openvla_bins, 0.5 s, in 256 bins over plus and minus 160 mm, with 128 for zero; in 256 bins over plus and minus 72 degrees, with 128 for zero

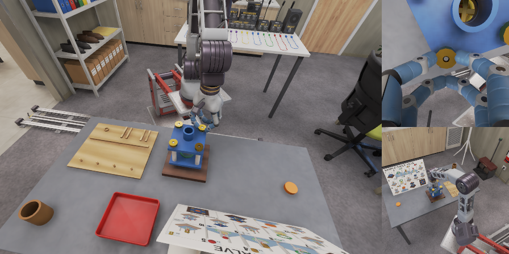R 51 -11 626, -4 68 73, -87 -39 31, 20, tips 18 -17 146, 18 19 146, -18 5 142, -18 -5 142. Base. Camera 1422, 4 -68 -73

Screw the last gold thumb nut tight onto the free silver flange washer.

131 130 126 127 146 148 10 128 128 128 128 128 128 128 128 128 128 128 128 128 128 128
